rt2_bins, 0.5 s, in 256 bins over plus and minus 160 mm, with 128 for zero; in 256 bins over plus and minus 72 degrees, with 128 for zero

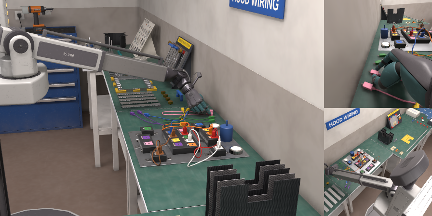R 881 122 19, 63 -11 -76, -17 -99 0, 2, tips 16 33 121, 16 63 122, 6 36 85, -9 31 78, -18 32 70. Base. Camera 371 -1678 678, 15 93 -33, 99 -15 0

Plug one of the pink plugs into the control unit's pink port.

0 128 126 122 128 128 128 230 127 120 131 127 136 129 128 129 130 128 129 129 127 128 129 128 128 128
